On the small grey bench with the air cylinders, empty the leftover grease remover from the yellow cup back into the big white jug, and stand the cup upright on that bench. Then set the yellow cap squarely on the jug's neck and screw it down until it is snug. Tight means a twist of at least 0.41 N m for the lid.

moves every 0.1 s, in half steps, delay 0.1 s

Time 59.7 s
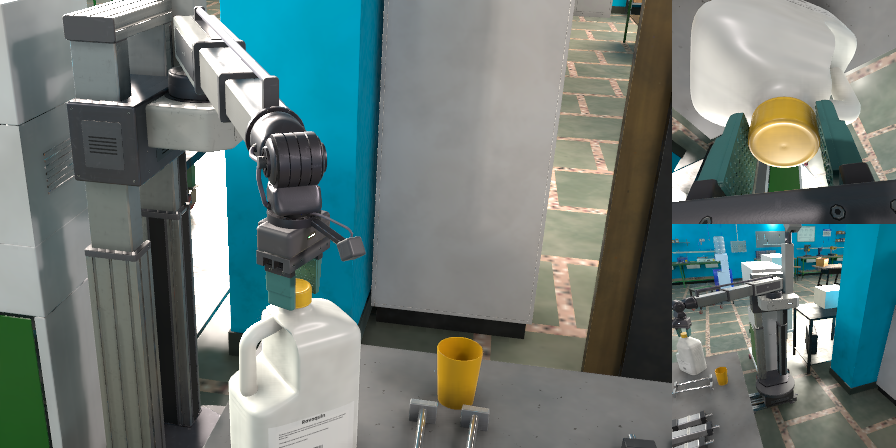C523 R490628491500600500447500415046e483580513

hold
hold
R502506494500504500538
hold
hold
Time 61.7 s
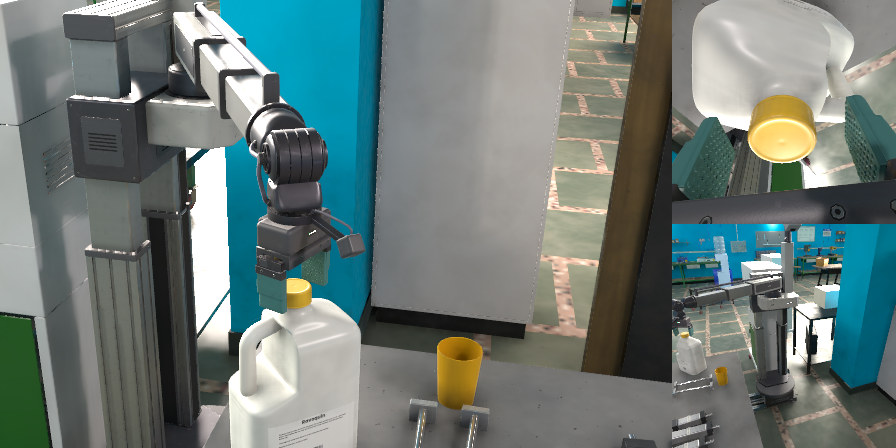C523 R490626490500600500446500416084e483577514

R500444500e502452500
R500452500e502452500
R500470500e502470500
hold
hold
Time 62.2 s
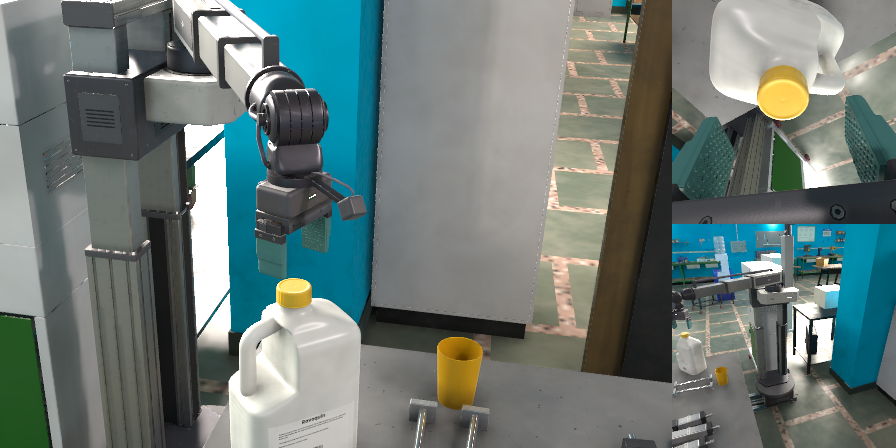C523 R490614490500600500446500416084e483565514

hold
hold
hold
hold
hold
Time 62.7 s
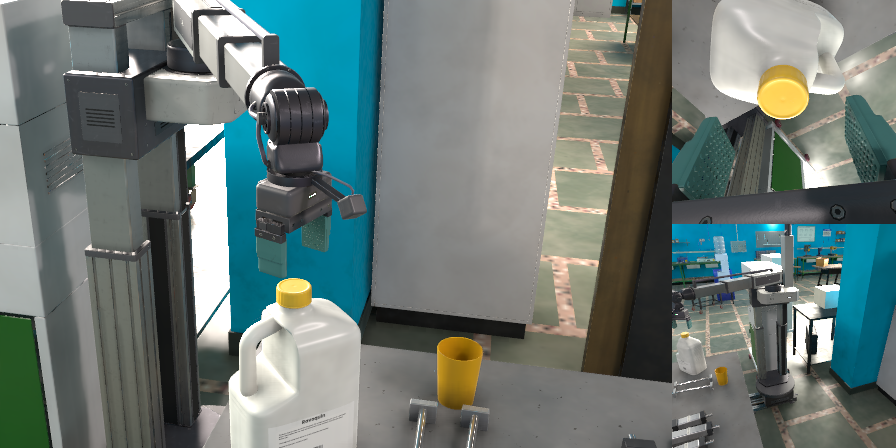C523 R490614490500600500446500416084e483565514

hold
hold
hold
hold
hold
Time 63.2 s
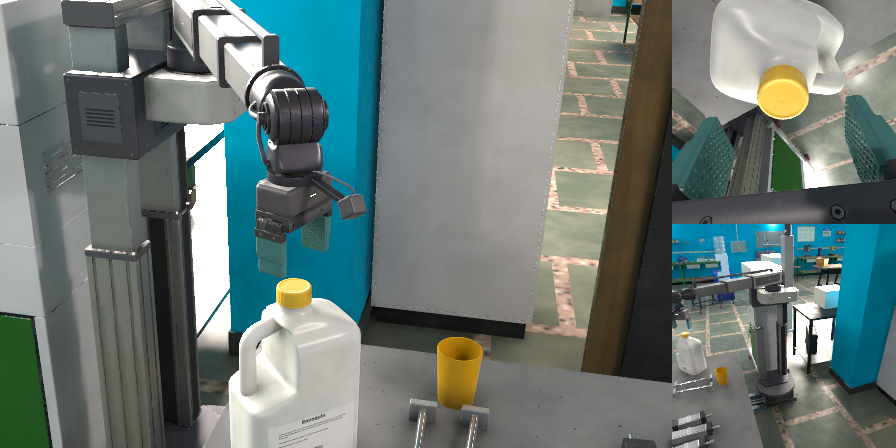C523 R490614490500600500446500416084e483565514

hold
hold
hold
hold
hold
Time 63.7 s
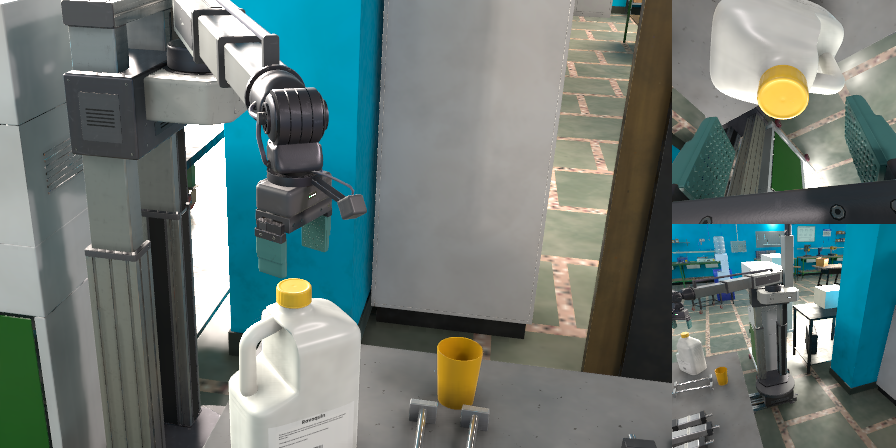C523 R490614490500600500446500416084e483565514

done
